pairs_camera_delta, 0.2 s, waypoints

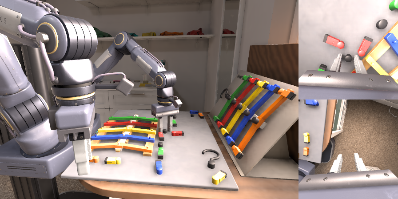R -125 119 342, 2 96 27, 23 26 -94, 34. L 70 133 781, 2 96 27, -92 12 -37, 34. Base. Camera 1190, -2 -96 -27

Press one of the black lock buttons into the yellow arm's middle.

R: position x=+0 y=+0 z=+0 | L: position x=+0 y=+0 z=+0 grip=-34 | base forward=+0 left=+0 turn_left=+0.0
